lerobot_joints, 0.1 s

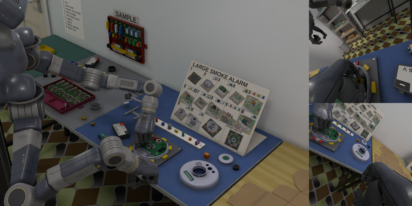R joints 93 59 -68 101 75 -80 -22, 423 -413 115, 0 0 -100, 94 33 0, 11, tips 17 28 106, 17 65 108, 6 43 74, -10 40 66, -21 39 60. L joints -2 61 -53 47 83 -89 -84, 491 -70 19, -2 -2 -100, 53 84 -3, 4, tips 18 -33 106, 18 -61 107, 6 -44 66, -10 -40 59, -21 -40 53. Torso joints 552. Base. Camera 209 -1402 1070, 21 82 -53, 97 -25 -1
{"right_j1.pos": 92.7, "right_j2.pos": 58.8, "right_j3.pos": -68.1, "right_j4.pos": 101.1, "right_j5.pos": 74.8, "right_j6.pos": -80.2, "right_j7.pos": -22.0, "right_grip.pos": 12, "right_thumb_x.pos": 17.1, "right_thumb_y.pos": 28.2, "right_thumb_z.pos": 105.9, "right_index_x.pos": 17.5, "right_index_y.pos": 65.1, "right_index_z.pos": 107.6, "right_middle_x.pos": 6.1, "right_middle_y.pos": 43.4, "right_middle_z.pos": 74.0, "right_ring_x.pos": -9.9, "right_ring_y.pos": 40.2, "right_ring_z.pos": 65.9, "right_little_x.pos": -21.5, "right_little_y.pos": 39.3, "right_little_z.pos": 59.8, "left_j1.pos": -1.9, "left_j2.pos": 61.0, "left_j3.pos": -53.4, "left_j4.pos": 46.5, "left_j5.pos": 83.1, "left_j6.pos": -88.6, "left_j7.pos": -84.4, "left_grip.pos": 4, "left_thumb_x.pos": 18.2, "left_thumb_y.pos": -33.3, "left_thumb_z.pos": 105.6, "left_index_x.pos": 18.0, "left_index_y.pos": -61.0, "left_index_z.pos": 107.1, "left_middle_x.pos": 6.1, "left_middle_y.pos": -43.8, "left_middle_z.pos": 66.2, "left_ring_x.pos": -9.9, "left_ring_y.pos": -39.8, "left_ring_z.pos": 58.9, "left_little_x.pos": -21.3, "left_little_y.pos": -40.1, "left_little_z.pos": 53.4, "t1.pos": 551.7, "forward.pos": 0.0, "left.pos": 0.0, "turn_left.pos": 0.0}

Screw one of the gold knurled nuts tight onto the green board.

{"right_j1.pos": 92.7, "right_j2.pos": 58.8, "right_j3.pos": -68.0, "right_j4.pos": 101.2, "right_j5.pos": 74.9, "right_j6.pos": -80.2, "right_j7.pos": -21.9, "right_grip.pos": 12, "right_thumb_x.pos": 17.0, "right_thumb_y.pos": 28.0, "right_thumb_z.pos": 106.0, "right_index_x.pos": 17.5, "right_index_y.pos": 64.4, "right_index_z.pos": 107.4, "right_middle_x.pos": 5.7, "right_middle_y.pos": 43.5, "right_middle_z.pos": 73.9, "right_ring_x.pos": -9.9, "right_ring_y.pos": 39.9, "right_ring_z.pos": 65.8, "right_little_x.pos": -21.3, "right_little_y.pos": 39.3, "right_little_z.pos": 59.9, "left_j1.pos": -11.0, "left_j2.pos": 67.9, "left_j3.pos": -53.6, "left_j4.pos": 29.3, "left_j5.pos": 85.9, "left_j6.pos": -98.2, "left_j7.pos": -105.5, "left_grip.pos": 6, "left_thumb_x.pos": 18.2, "left_thumb_y.pos": -31.3, "left_thumb_z.pos": 105.7, "left_index_x.pos": 18.0, "left_index_y.pos": -63.0, "left_index_z.pos": 107.1, "left_middle_x.pos": 6.1, "left_middle_y.pos": -43.8, "left_middle_z.pos": 68.4, "left_ring_x.pos": -9.9, "left_ring_y.pos": -39.9, "left_ring_z.pos": 61.1, "left_little_x.pos": -21.3, "left_little_y.pos": -40.0, "left_little_z.pos": 54.6, "t1.pos": 551.5, "forward.pos": -0.2, "left.pos": -0.1, "turn_left.pos": 0.0}
